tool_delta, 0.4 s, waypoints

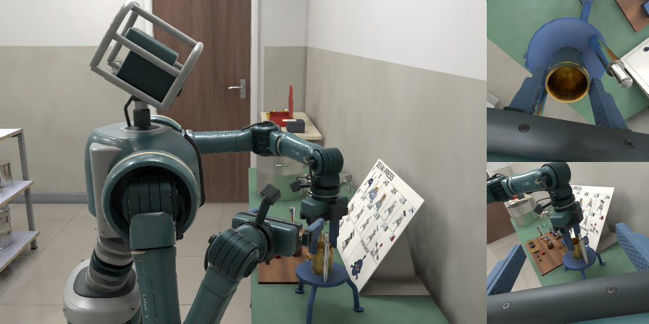R 84 332 842, 47 7 88, 88 3 -48, 110. L 191 490 1070, 0 100 0, 83 0 55, 54. Base. Camera 655, 0 26 97, 100 0 0

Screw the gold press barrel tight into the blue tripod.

L501500489500500446500 B500500500
